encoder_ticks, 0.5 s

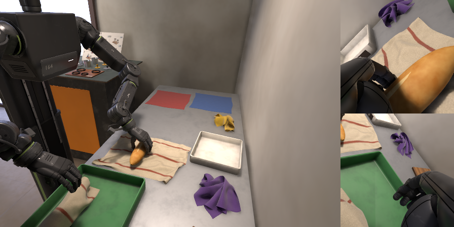R joints 46 94 -83 124 43 -24 37, 379 -352 946, 0 0 -100, 94 34 0, 52, tips 12 7 104, 18 71 106, 3 72 105, -10 72 102, -23 74 92. L joints 48 16 -94 90 6 -71 90, 467 -20 822, 5 0 -100, -100 5 -5, 48, tips 12 -7 104, 17 -67 105, 4 -67 105, -11 -67 102, -23 -67 92. Torso joints 830. Base. Camera 755 -643 1383, -22 85 -48, 97 26 3
2569,3113,1101,3461,2538,1769,2470,52,12,7,104,18,71,106,3,72,105,-10,72,102,-23,74,92,2589,2236,977,3072,2121,1238,3073,48,12,-7,104,17,-67,105,4,-67,105,-11,-67,102,-23,-67,92,830,0,0,2048

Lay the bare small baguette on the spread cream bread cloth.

2569,3113,1101,3462,2538,1769,2470,52,13,7,104,18,71,106,3,71,105,-10,71,102,-23,74,92,2590,2236,977,3073,2121,1237,3073,65,12,3,104,17,-79,105,4,-78,105,-11,-78,102,-23,-77,91,830,0,0,2048
